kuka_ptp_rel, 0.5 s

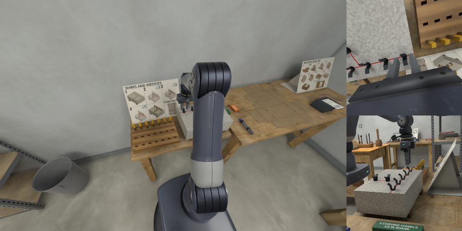R joints 12 41 73 0 66 166, 560 -105 137, 0 1 -100, -3 100 1, 29. Torso joints 494. Base. Camera 17 131 699, 65 -18 -74, -27 -96 0

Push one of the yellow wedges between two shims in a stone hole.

PTP_REL {A1 -3.61, A2 -0.17, A3 0.36, A4 -0.06, A5 0.18, A6 -41.47}
